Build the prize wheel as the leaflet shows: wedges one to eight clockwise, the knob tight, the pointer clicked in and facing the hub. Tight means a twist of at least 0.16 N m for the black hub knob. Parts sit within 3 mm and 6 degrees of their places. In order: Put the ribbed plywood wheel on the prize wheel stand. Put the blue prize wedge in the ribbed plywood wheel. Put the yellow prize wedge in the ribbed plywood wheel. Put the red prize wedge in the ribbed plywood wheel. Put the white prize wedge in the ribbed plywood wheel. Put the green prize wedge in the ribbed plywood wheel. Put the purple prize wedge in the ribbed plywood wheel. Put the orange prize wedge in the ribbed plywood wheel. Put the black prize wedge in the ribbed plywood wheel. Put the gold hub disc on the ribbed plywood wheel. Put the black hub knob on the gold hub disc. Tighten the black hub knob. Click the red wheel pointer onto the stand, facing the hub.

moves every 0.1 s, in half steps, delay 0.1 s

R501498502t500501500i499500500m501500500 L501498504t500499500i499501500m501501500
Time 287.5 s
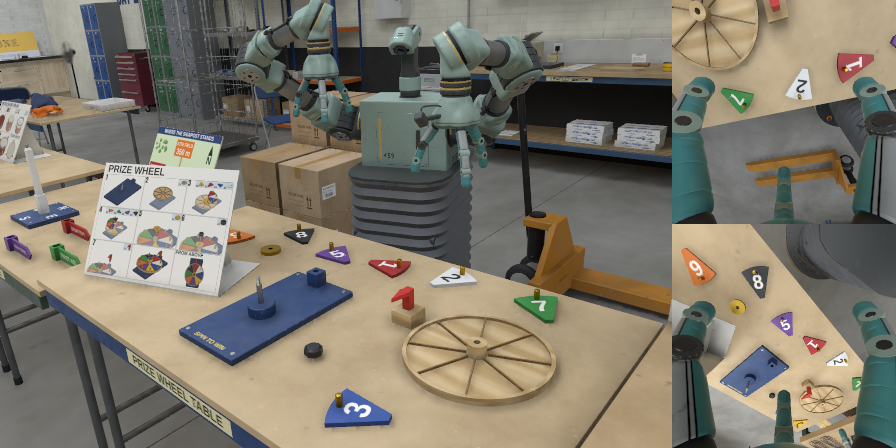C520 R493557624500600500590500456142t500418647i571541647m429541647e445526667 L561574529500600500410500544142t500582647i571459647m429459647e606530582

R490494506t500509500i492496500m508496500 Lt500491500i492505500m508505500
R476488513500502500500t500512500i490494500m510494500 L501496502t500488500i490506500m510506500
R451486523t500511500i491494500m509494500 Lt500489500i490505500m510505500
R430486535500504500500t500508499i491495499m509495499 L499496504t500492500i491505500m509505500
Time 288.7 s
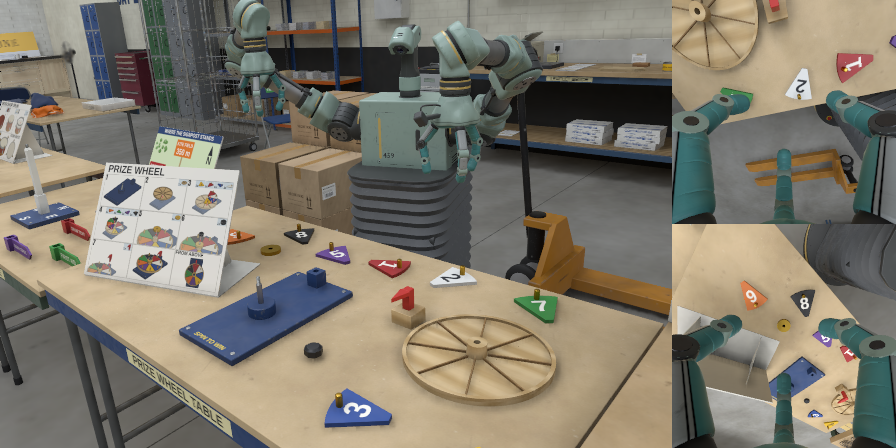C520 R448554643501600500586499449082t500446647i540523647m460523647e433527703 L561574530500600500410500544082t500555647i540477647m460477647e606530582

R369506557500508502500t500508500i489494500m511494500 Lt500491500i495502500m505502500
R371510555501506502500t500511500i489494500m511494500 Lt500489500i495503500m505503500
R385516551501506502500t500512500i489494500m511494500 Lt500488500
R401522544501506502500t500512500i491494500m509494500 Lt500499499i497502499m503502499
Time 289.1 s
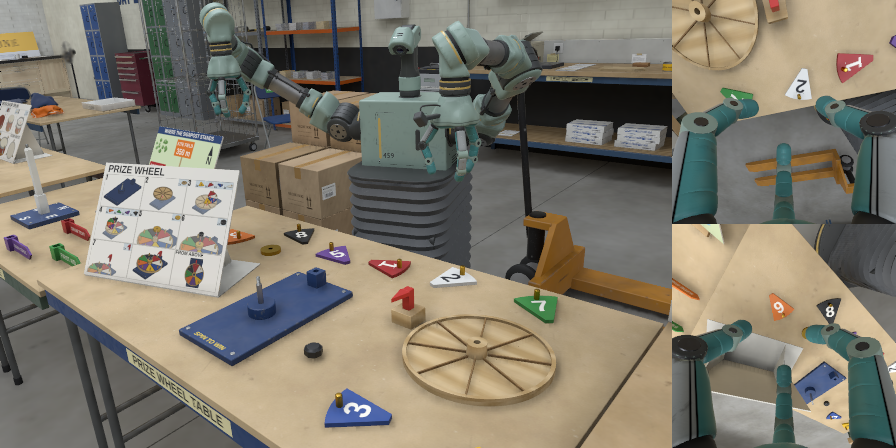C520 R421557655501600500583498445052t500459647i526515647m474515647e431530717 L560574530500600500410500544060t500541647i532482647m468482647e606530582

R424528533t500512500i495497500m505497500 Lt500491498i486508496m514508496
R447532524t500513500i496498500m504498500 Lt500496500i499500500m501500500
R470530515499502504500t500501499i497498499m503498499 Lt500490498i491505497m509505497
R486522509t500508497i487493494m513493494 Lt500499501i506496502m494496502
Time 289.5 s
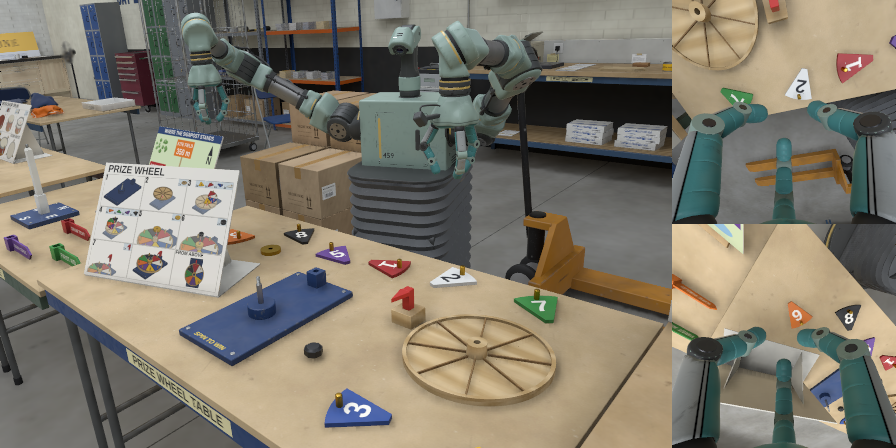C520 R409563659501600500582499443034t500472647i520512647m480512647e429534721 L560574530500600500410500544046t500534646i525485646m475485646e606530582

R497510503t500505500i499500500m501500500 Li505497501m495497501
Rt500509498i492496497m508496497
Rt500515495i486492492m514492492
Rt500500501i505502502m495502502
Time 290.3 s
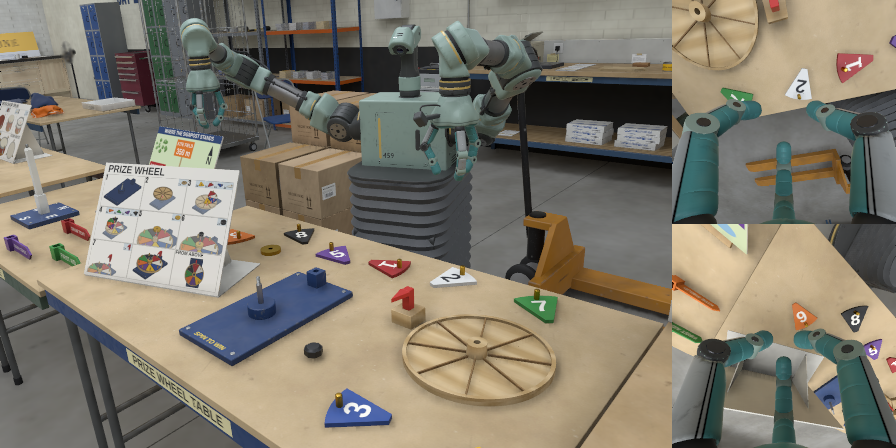C520 R408565660500600499582500443029t500477647i519511647m481511647e428536721 L560574530500600500410500544054t500535647i530482646m470482646e606530582

R505494503i501501500m499501500 L505496503
hold
R505494503 L505496503
hold
R504496501
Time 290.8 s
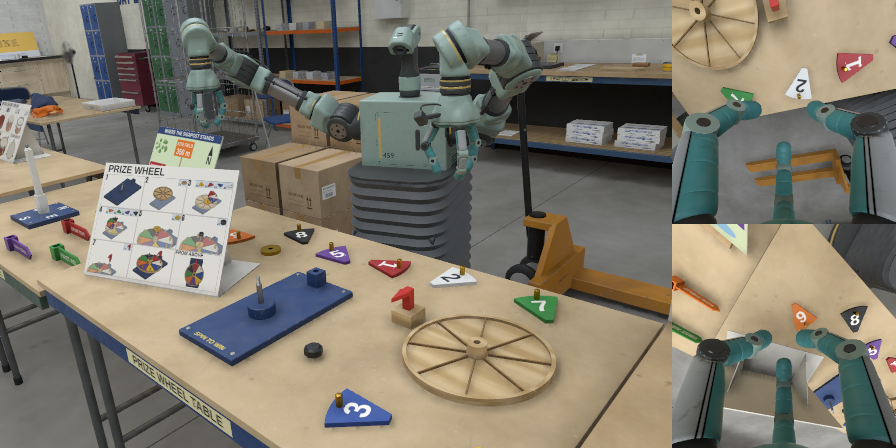C520 R408564660500600499582500443030t500477647i520511647m480512647e428535721 L561574530500600500410500544054t500535647i530482646m470482646e606530582

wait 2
L505500503
L508504502
L514508503503502503500
L520516503507502504500
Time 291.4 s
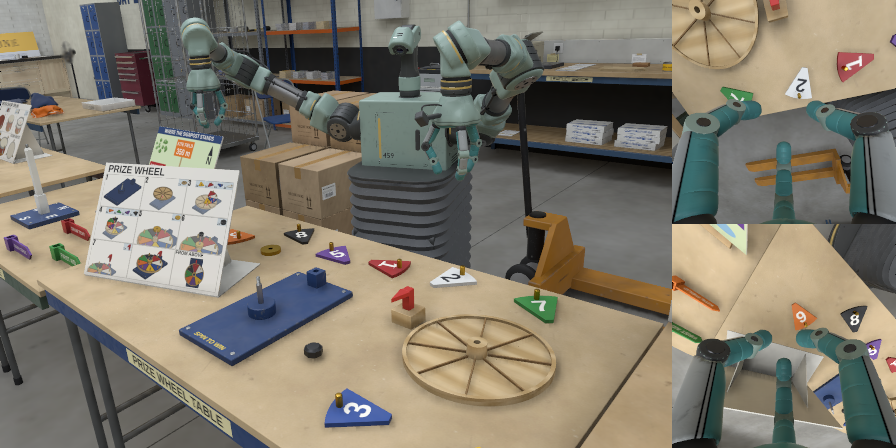C520 R408564660500600499582500443030t500477647i520512647m480512647e428535721 L562574530500600501410500544054t500535647i530482646m470482646e607530582

L528522505509502506500
L536528505511502507500e536532486
L543532508512502509500e547538485
L549538510514504512500e553542484
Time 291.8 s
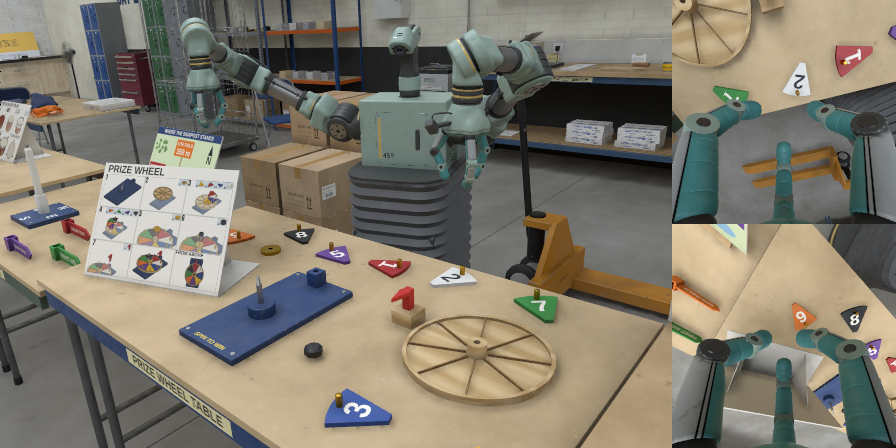C520 R408564660500600499582500443030t500477647i520512647m480512647e428535721 L567580531496600507411493546054t500535647i530482646m470482646e614535580

L557542512514504512500e561546488
L562542515513504513500e568550490
L570544519515504514500e575556495
L575544522515504516500e582558501
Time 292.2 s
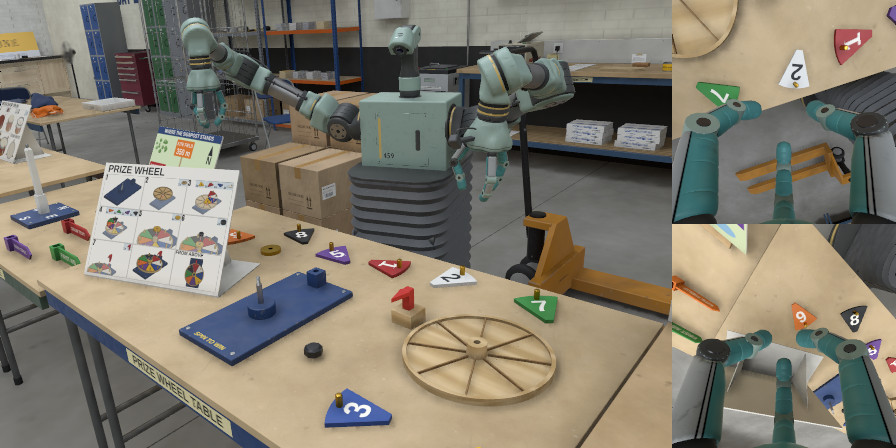C520 R408564660500600499582500443030t500477647i520512647m480512647e428535721 L577588533488598516414481547054t500535647i530482646m470482646e628544578

L582546526514502518500e589562507
L587546531512502519500e597568517
L594544537510502519500e599568526
L599542540508500518500e598566536
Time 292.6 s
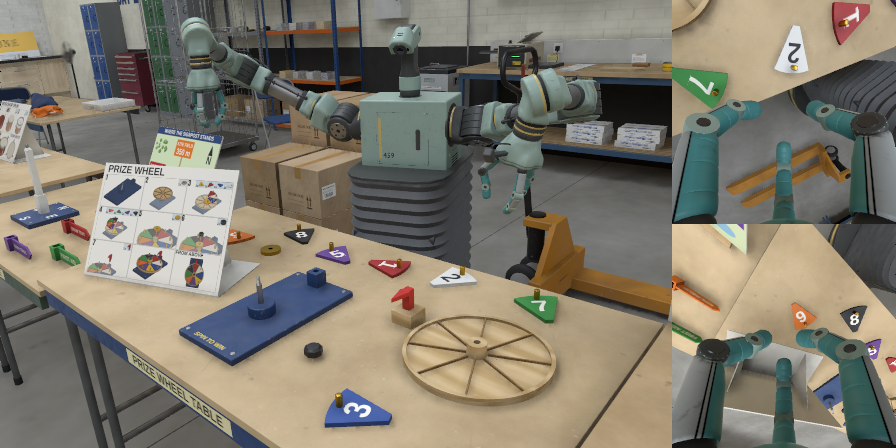C520 R409564660500600499582500443030t500477647i520512647m480512647e428535721 L593596539477594524417468546054t500535647i530482646m470482646e647556581

L604540546504498517500e600564547
L609540551503494515500e601564559
L614538558501492513500e599562569
L616536565502490511500e594562578
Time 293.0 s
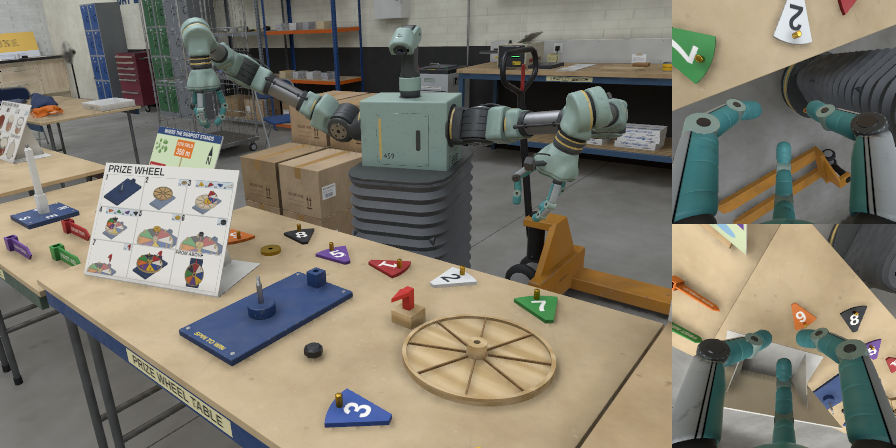C520 R409564660500600499582500443030t500477647i520512647m480512647e428535721 L610603546468591525420460544054t500535647i530482646m470482646e661565589

L617534569498488508500
L618530576497486503500
L616524581496486501500
L612518589494486499500
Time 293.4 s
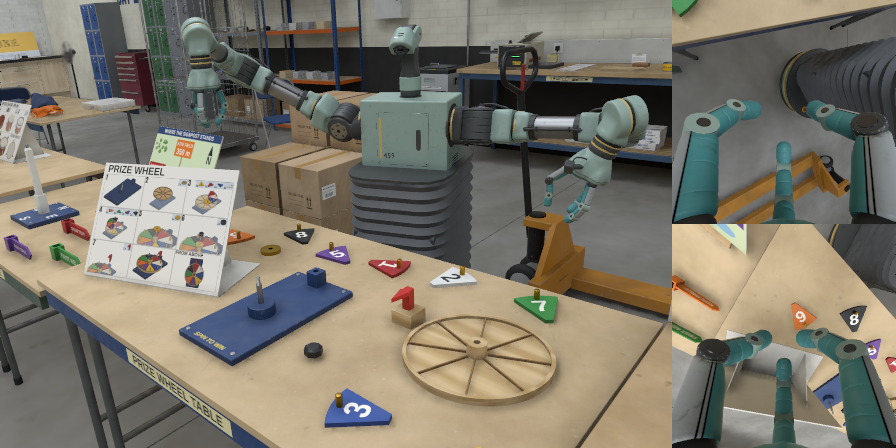C520 R409564660500600499582500443030t500477647i520512647m480512647e428535721 L631610559462590521418456538054t500535647i530482646m470482646e679575606

Re499500496 L607512594493484494500e559516621
L600504596494484490500e551504623
Re499498498 L596496597493484486500e540490625
L588490597494484484500e530488624
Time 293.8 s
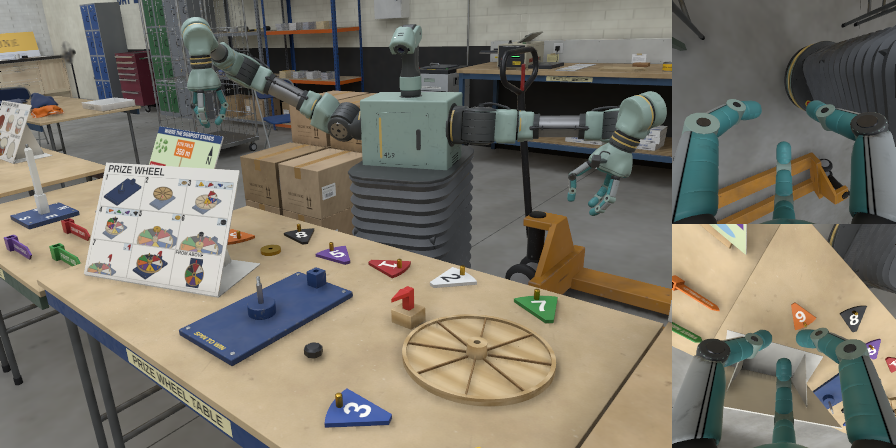C520 R409564660500600499582500443030t500477647i520512647m480512647e428535721 L651612576463592513413461531054t500535647i530482646m470482646e691579630

L581486600494484482500e521482624
L573482598494486480500e513472618
L564476594494486480500e504466610
L555472589495488478500e498466602
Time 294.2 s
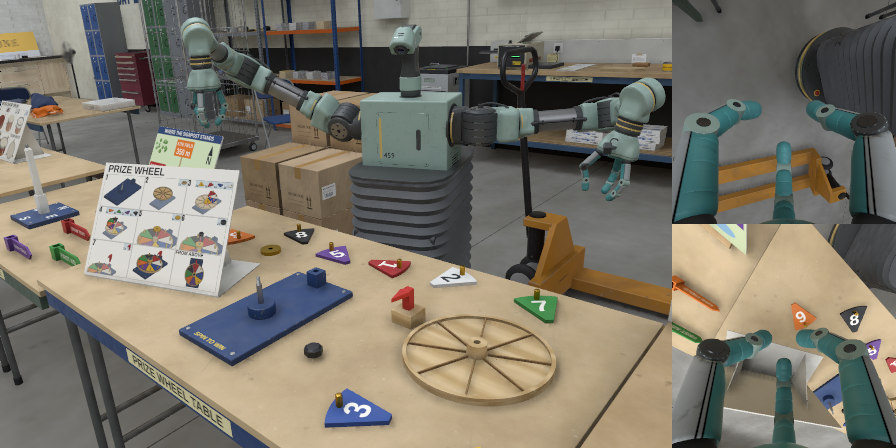C520 R409564660500600499582500443030t500477647i520512647m480512647e428535721 L668610596475597504406474523054t500535647i530482646m470482646e696575658

L548472583497488479500
L541472578499490479500
L535472570498490481500
L528472562498492481500
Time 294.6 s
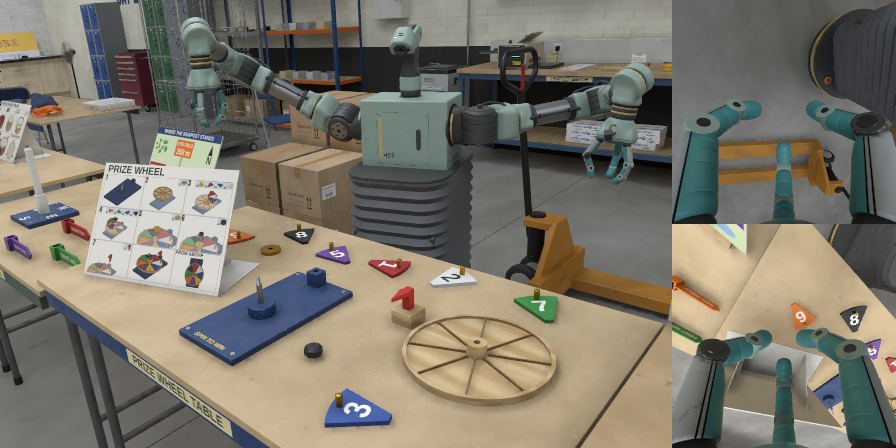C520 R409564660500600499582500443030t500477647i520512647m480512647e428535721 L676605610488599501402488516054t500535647i530482646m470482646e694568675

L522476555500494484500
L518478545499496485500
L514482536501496488500
L510486527500496492500
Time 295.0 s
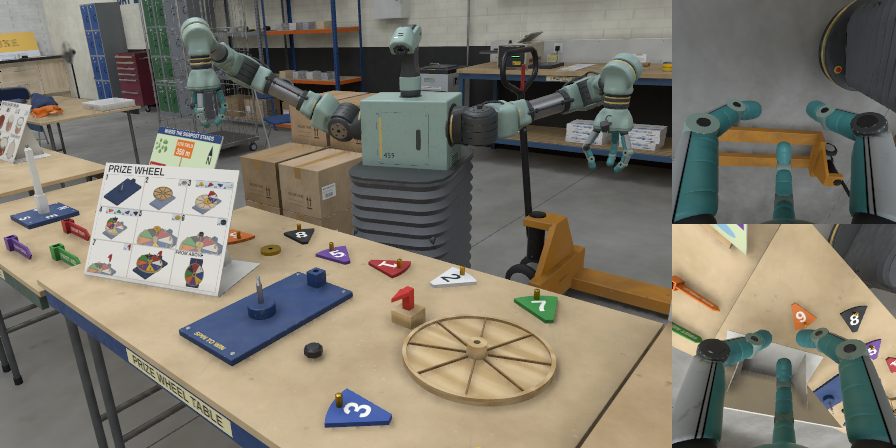C520 R409564660500600499582500443030t500477647i520512647m480512647e428535721 L680601619498600500401498513054t500535647i530482646m470482646e691563685

L506490518
L503494511500498498500
L502498507500500498500
L501498502
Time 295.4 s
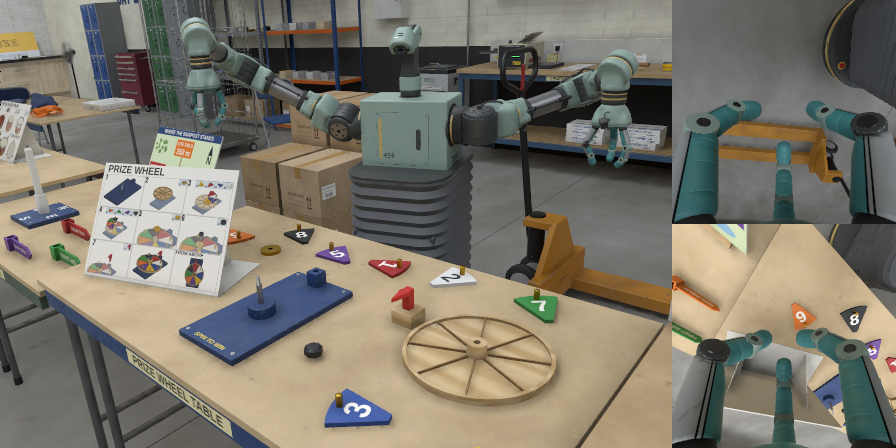C520 R409564660500600499582500443030t500477647i520512647m480512647e428535721 L681600621500600500401500511054t500535647i530482646m470482646e690562687

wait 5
L500500502
hold
hold
L500498502
hold
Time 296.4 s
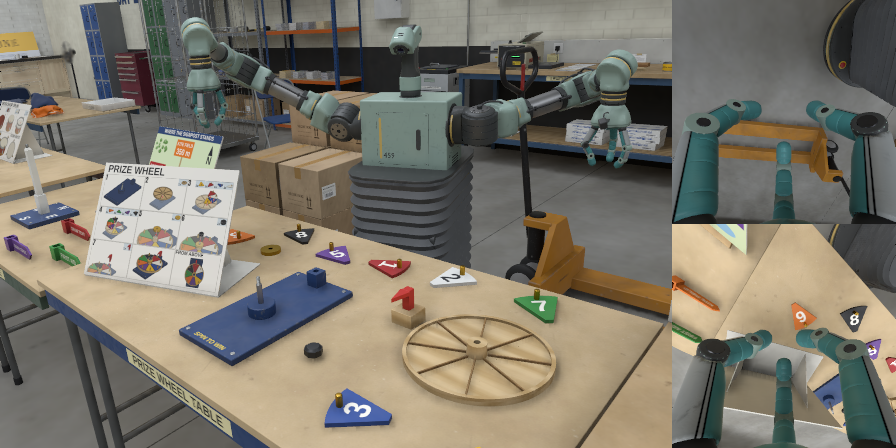C520 R409564660500600499582500443030t500477647i520512647m480512647e428535721 L681600621500600500401500512054t500535647i530482646m470482646e690562687

hold
L501510502
L503524505
L503544505
L501554504e505544503
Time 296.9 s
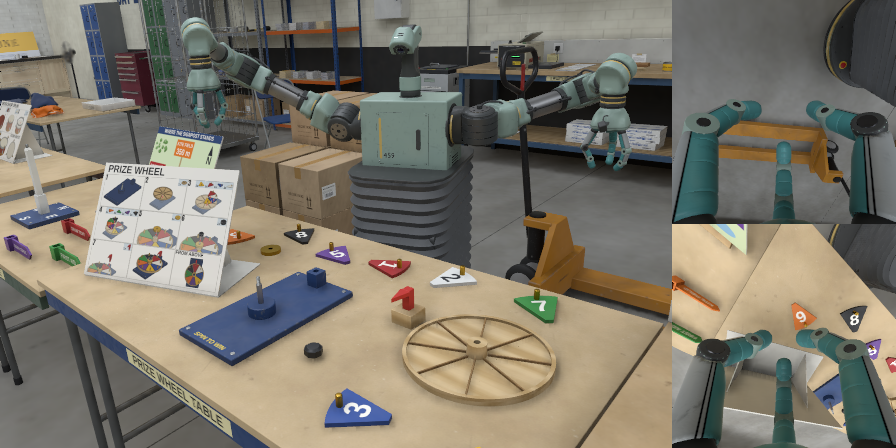C520 R409564660500600499582500443030t500477647i520512647m480512647e428535721 L681604621500600500401500511054t500535647i530482646m470482646e691564688

L501550502
L500538502
L500522502
hold
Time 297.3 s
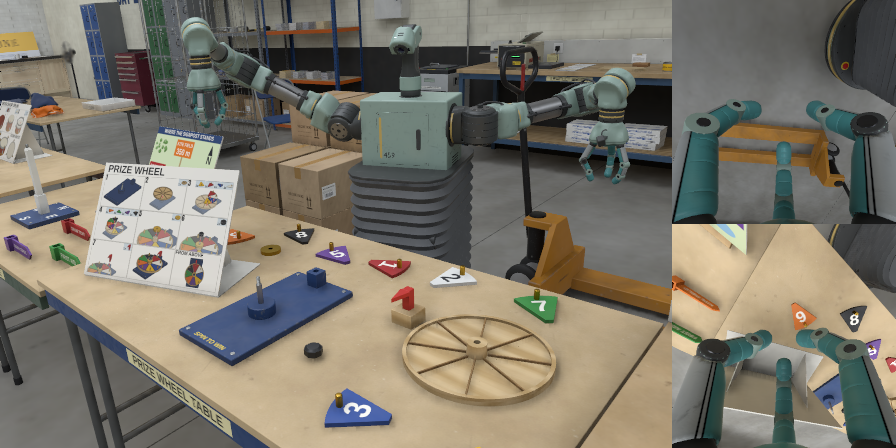C520 R409564660500600499582500443030t500477647i520512647m480512647e428535721 L681612621500600500401500512054t500535647i530482646m470482646e691571688

hold
hold
hold
B499503495
B498507487
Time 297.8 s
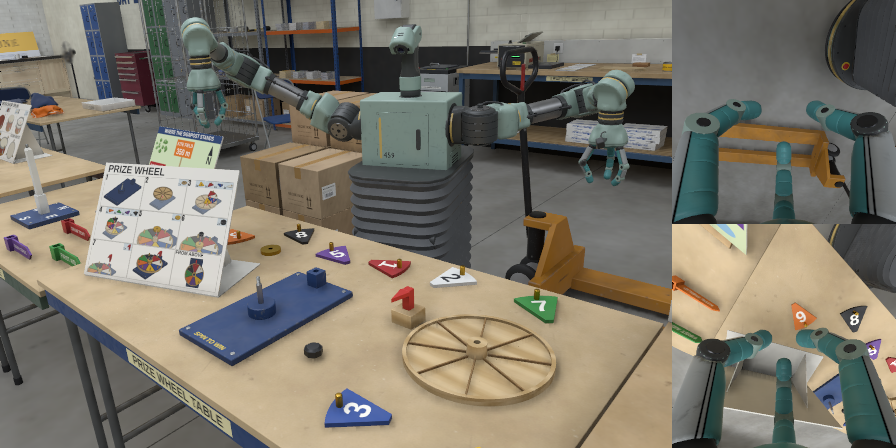C520 R409564661500600499582500442030t500477647i520512647m480512647e429535721 L680612621500600500401500512054t500535647i530482646m470482646e692571688

L504500501 B497513477
B495518468
B494524458
B493528450
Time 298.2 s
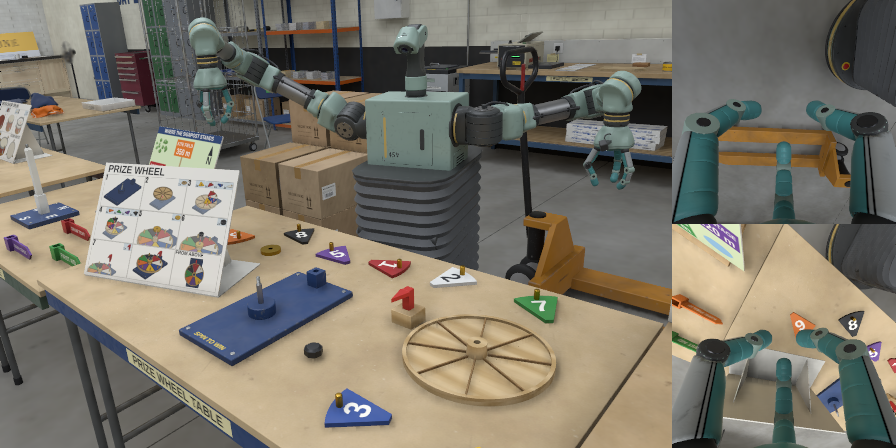C520 R414564673500600499576500435030t500477647i520512647m480512647e440535732 L681612608500600500402500521054t500535647i530482646m470482646e698571674

B493532443
B492536437
B491539431
B491541426
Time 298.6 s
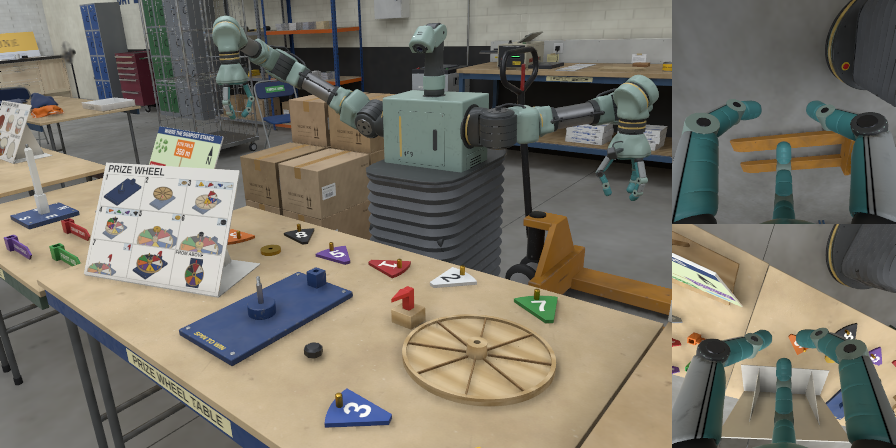C520 R426564694500600499564500424030t500477647i520512647m480512647e457535745 L679612587500600500407500537054t500535647i530482646m470482646e705571653

B491544423
B491545420
B491546419
B490546419
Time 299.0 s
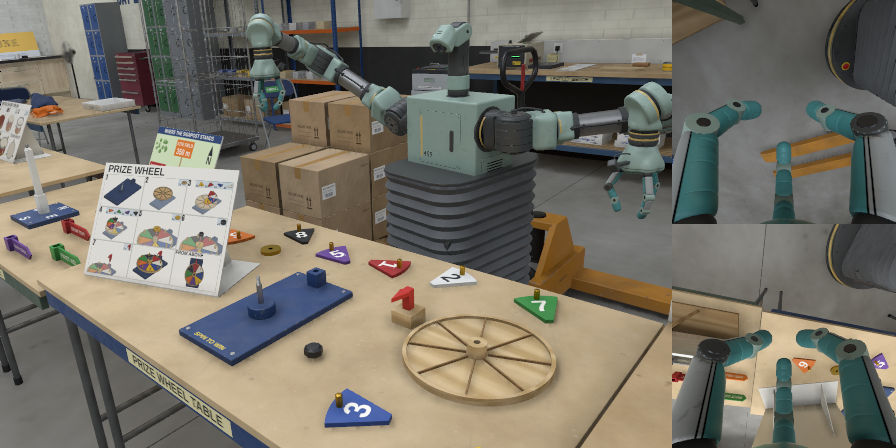C520 R452564723499600499542500409030t500477647i520512647m480512647e499535765 L668612552500600500420500560054t500535647i530482646m470482646e710571605

B490545420
B491543423
R500498500500500498500 B491542426
B491539431
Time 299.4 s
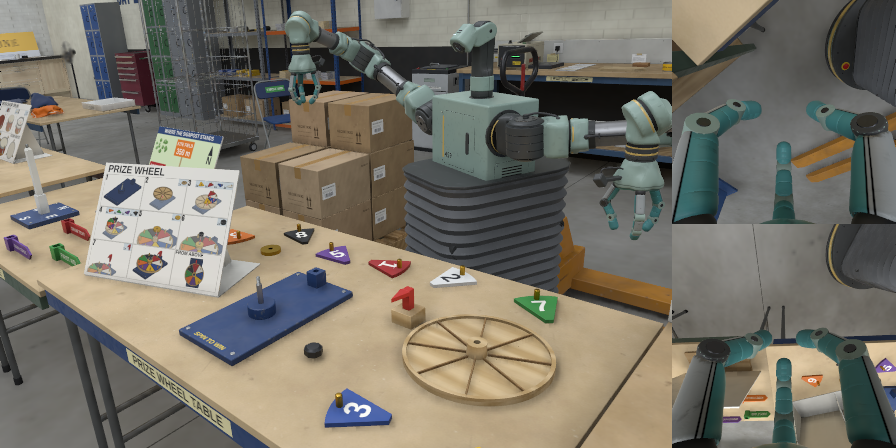C520 R477564739499600500522500403030t500477647i520512647m480512647e528535771 L653612528500600500434500575054t500535647i530482646m470482646e707571575

B492536436
B493532443
B494528450
B494523459
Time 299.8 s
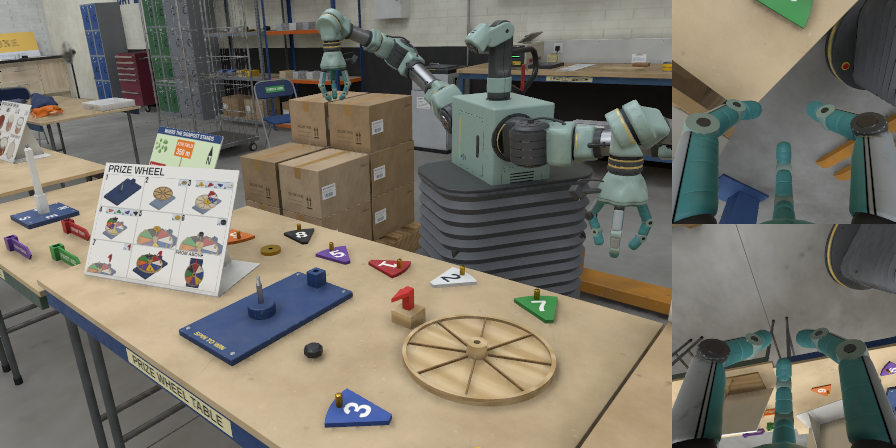C520 R503564749500600500504500400030t500477647i520512647m480512647e559535771 L636612510500600500449500586054t500535647i530482646m470482646e697571545

B495518467
B497513477
B498508486
hold
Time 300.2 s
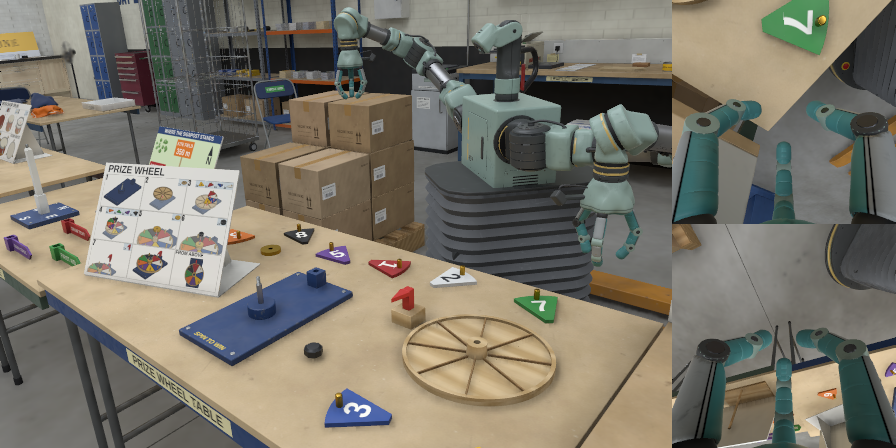C520 R515564753500600500494500400030t500477647i520512647m480512647e577535768 L626612502500600500457500590054t500535647i530482646m470482646e688571528

R501500504 B500501499
B500501498
B499502496
B499503495
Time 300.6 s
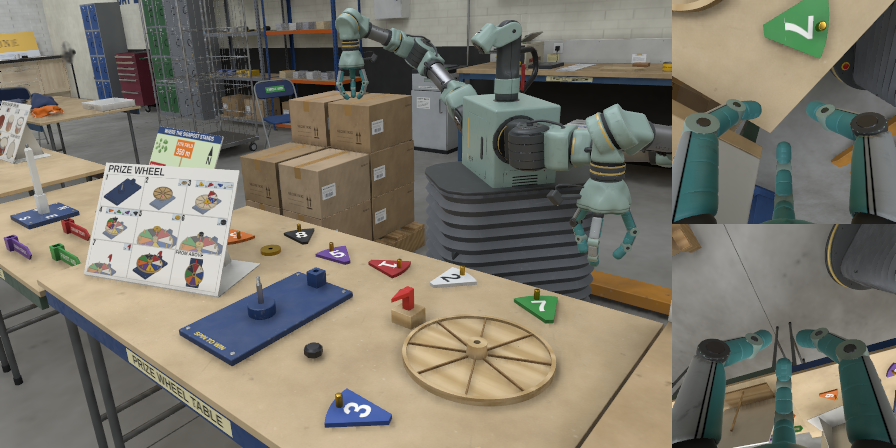C520 R516564754500600500494500400030t500477647i520512647m480512647e578535768 L625612502500600500458500591054t500535647i530482646m470482646e688571527

B499504493
B499505492
B498505490
B498506489
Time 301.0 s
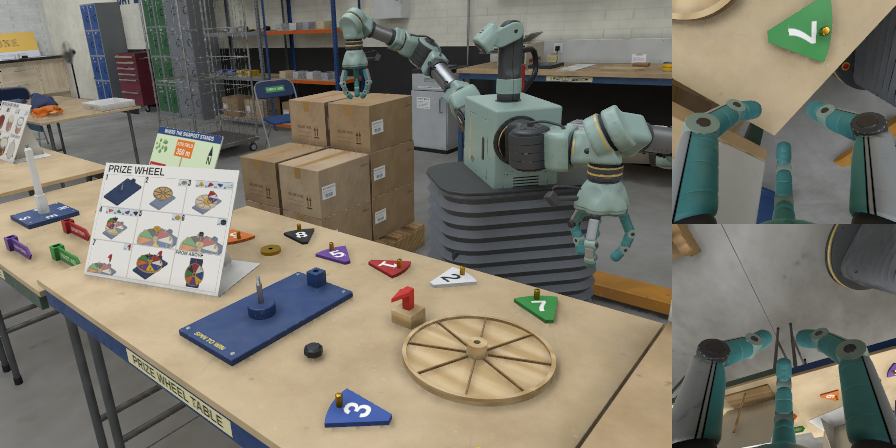C520 R519564754500600500492500400030t500477647i520512647m480512647e581535768 L623612500500600500460500592054t500535647i530482646m470482646e686571525

B498507488
B498507487
B498508486
B498509485
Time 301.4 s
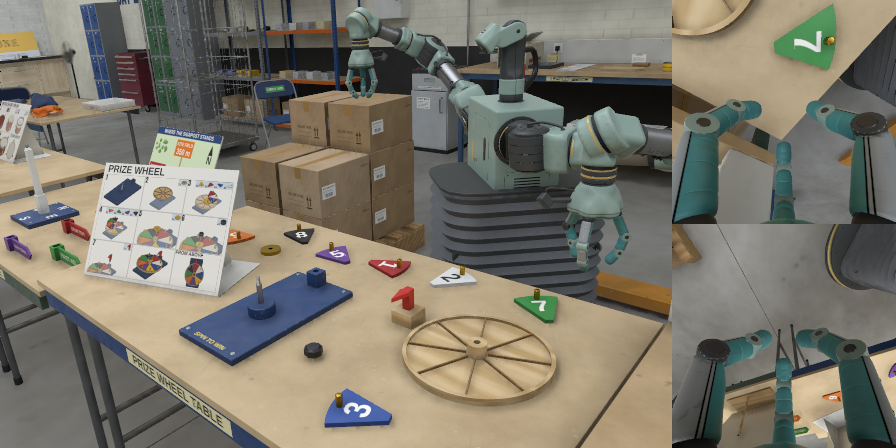C520 R525564755500600500488500401030t500477647i520512647m480512647e587535766 L619612497500600500464500593054t500535647i530482646m470482646e683571520

B498509484
B498509483
B497509483
B497509483
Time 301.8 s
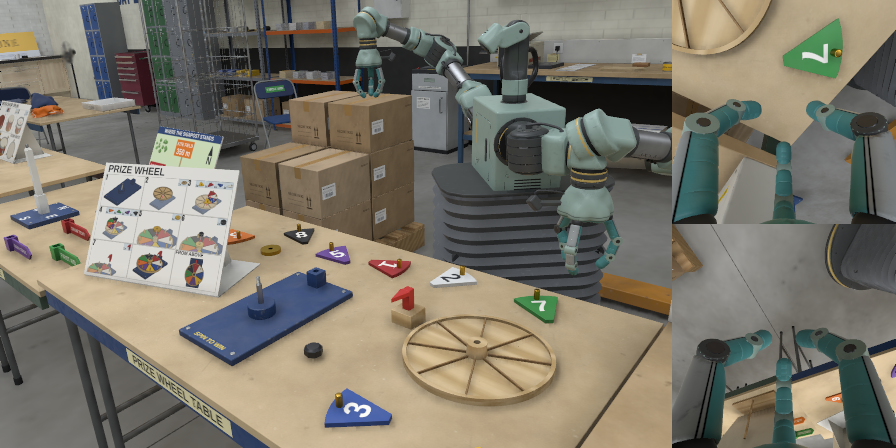C520 R533564756500600500482500402030t500477647i520512647m480512647e596535764 L612612493500600500469500595054t500535647i530482646m470482646e677571511

B497510482
B498510482
B498510483
B497510483
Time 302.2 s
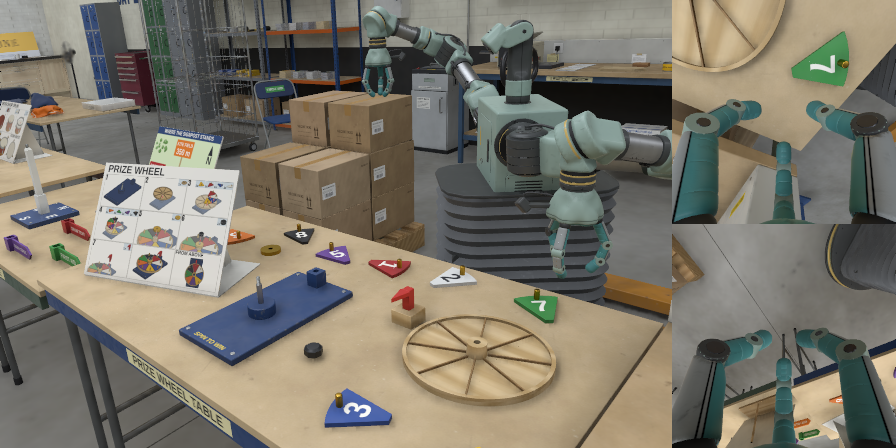C520 R540564756500600500478500403030t500477647i520512647m480512647e602535761 L606612490500600500473500596054t500535647i530482646m470482646e673571506

B497510483
B497509483
B498509484
B498509484
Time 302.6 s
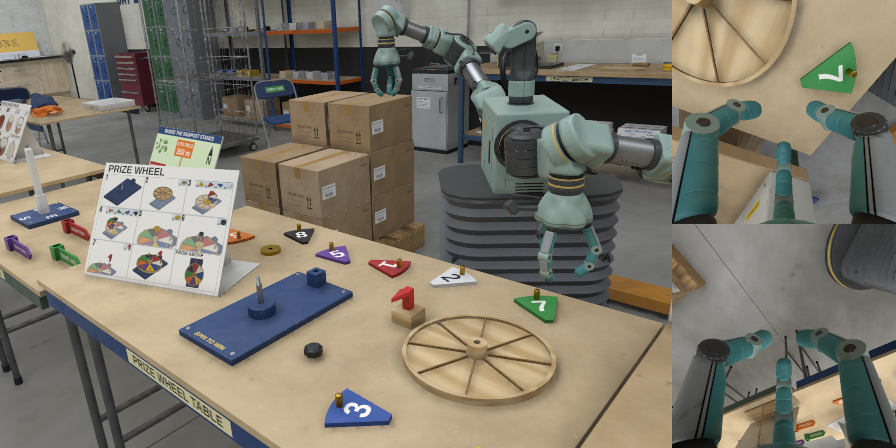C520 R547564756500600500473500404030t500477647i520512647m480512647e610535758 L600612487500600500478500598054t500535647i530482646m470482646e668571500

B498508485
B498507486
B498507488
B498507489
